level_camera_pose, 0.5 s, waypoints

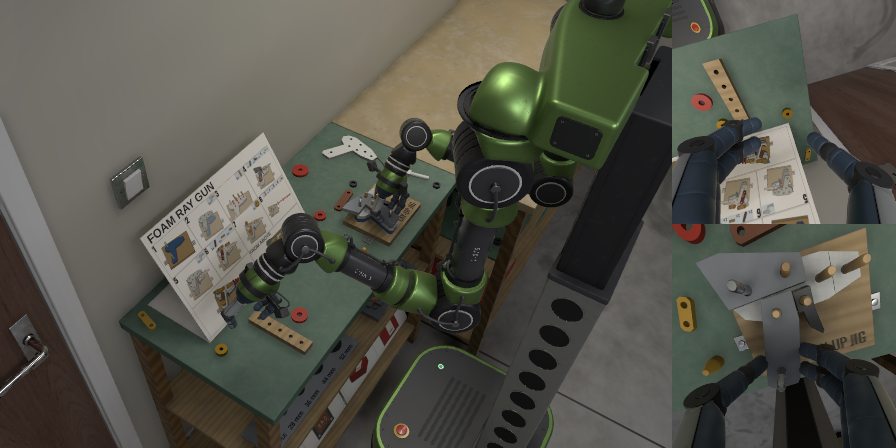R 173 1216 1179, 1 100 2, 71 -2 71, 32, tips 0 -26 145, 12 24 146, -12 23 146. L -146 1104 769, -25 97 4, -77 -18 -61, 49, tips 0 34 145, 12 -32 146, -12 -32 147. Base. Camera 1281, 2 73 68, 100 -3 0
R543804545501600502571498571032t500500500i500500500m500500500 L463776442475597504423482439049t500500500i500500500m500500500 B500500500

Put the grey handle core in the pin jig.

R543806545500600502571498571034t500498500i500502500m500502500 Li500499500
